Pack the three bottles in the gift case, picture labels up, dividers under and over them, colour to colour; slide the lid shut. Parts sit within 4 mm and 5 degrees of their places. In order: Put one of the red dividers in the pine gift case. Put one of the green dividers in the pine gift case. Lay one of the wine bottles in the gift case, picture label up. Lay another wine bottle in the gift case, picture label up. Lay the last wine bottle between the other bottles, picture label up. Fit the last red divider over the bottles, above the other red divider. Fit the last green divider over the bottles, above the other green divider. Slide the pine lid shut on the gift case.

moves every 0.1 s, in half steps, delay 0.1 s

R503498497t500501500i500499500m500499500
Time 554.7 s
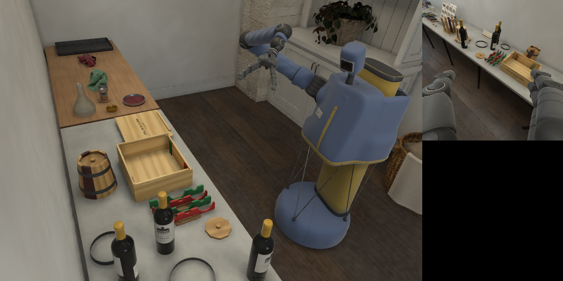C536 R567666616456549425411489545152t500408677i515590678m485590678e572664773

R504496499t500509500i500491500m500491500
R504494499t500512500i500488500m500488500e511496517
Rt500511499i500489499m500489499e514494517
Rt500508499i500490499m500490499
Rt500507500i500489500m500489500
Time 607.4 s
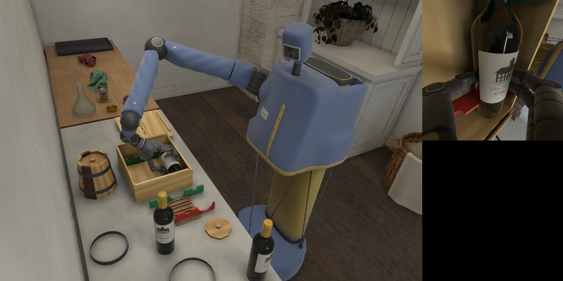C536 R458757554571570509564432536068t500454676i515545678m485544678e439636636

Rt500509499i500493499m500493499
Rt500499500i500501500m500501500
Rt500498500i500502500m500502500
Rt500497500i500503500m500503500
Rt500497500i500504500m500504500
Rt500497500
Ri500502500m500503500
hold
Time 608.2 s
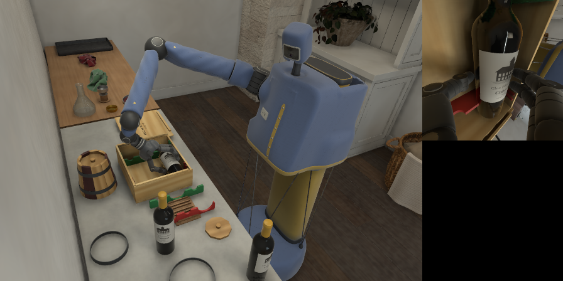C536 R458757554571570509564432536079t500449676i515550678m485549678e439636636

R499494499
R494488497
R487480496
R482470496
R479454496
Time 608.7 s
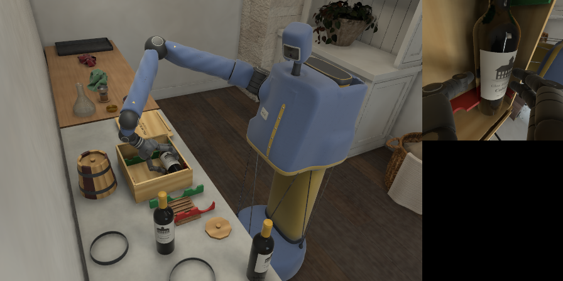C536 R456756554571570509564432536079t500449676i515550678m485550678e440634635

R479438498
R483424497
R486418497e521440482
R490434496
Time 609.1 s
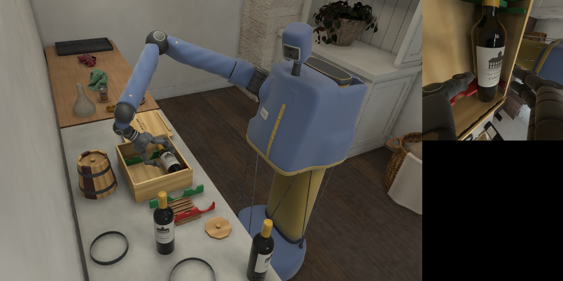C536 R451744554571570508564432536079t500449676i515550678m485550678e442626633

R494456497
R499480499
R500490500
hold
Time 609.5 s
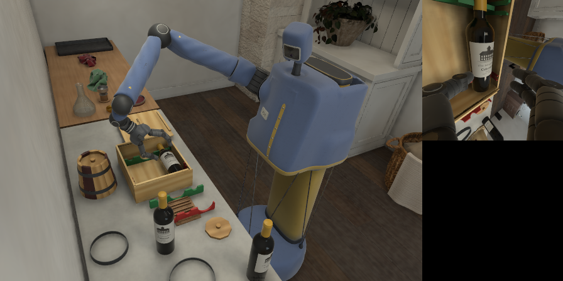C536 R449734553571570508564432536079t500449676i515550678m485550678e445618631

hold
R506474500t500496501i500504500m500504500
R504450499t500487501i500512500m500513500
R504436499t500486500i500514500m500514500
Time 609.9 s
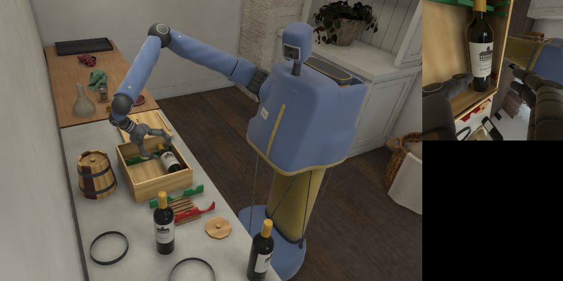C536 R449732553571570509564432536081t500448676i515551678m485550678e446617631

R504442499
R504464499
hold
R503500500500500500500
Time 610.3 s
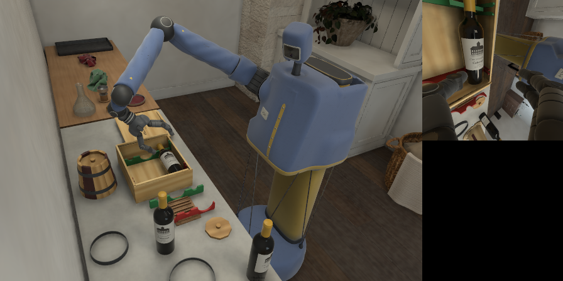C536 R450721553570571508564432536107t500434677i515564678m485564678e449609631

hold
hold
hold
hold
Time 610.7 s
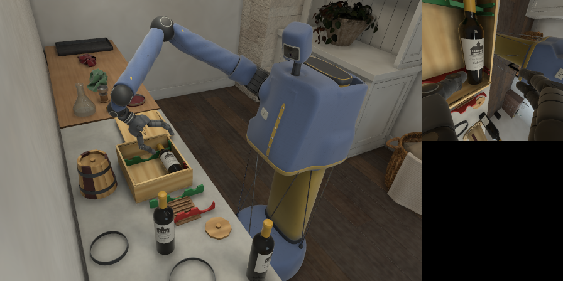C536 R449721553570570508564432536108t500434676i515565678m485564678e449610632

B499501500
B497503499
B493507498
B489511496
